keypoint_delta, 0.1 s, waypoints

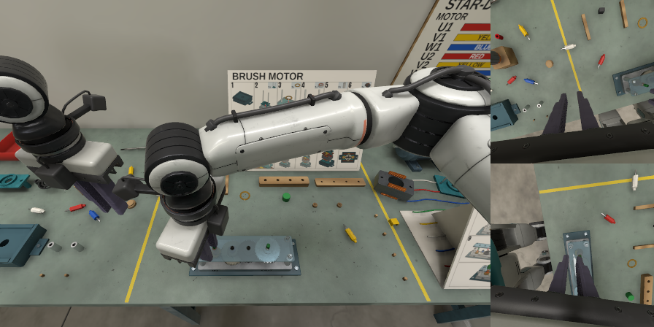R -72 421 153, 0 100 1, 26 -1 97, 17. L -272 384 227, 0 100 0, 99 0 -16, 22. Base. Head 0 48. Camera 530, 0 74 67, 100 0 0

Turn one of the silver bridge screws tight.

R578489501502500496504500504 L575521486495500517506500484 E497499
